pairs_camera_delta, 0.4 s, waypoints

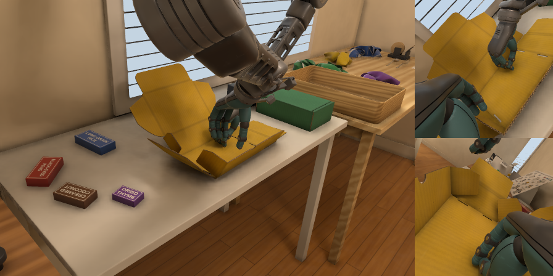R 51 13 1106, -18 92 35, -75 10 -66, 0, tips 15 48 117, 25 49 125, 4 47 123, -12 51 122. L 60 1 864, -8 93 35, 50 34 -79, 56, tips 15 -11 124, 21 -82 125, 4 -83 125, -12 -84 122. Base. Camera 1271, 4 -89 -46

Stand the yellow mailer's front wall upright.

R: position x=+1 y=+5 z=+4 rotation rx=+0.5 ry=+0.2 rz=-0.2 thumb thumb_x=-5 thumb_y=-8 thumb_z=+3 index index_x=+2 index_y=+4 index_z=+2 middle middle_x=+0 middle_y=+3 middle_z=+1 ring ring_x=+0 ring_y=+0 ring_z=+0 | L: position x=+40 y=-2 z=+72 rotation rx=+6.6 ry=-13.3 rz=-8.8 grip=-6 thumb thumb_x=+0 thumb_y=-3 thumb_z=+0 index index_x=+0 index_y=+2 index_z=+0 middle middle_x=+0 middle_y=+2 middle_z=+0 ring ring_x=+0 ring_y=+3 ring_z=+0 | base forward=+0 left=+0 turn_left=+0.0
